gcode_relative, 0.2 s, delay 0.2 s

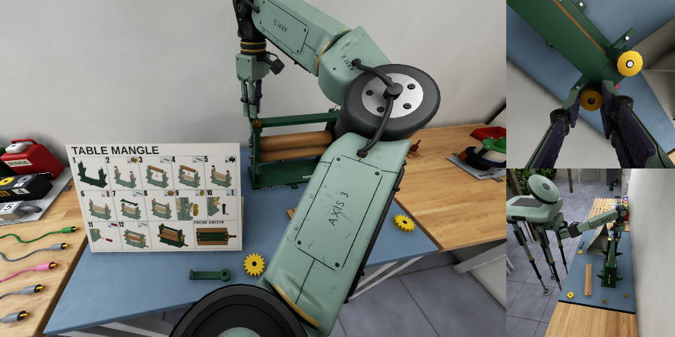R 750 -111 276, 0 -1 -100, -69 72 -1, 25. Base. Camera 237 -15 513, 72 -13 -68, -18 -98 0

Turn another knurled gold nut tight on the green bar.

G91 G1 X0.3 Y0.4 Z-0.4 A0.0 B0.0 C15.7 S37.3
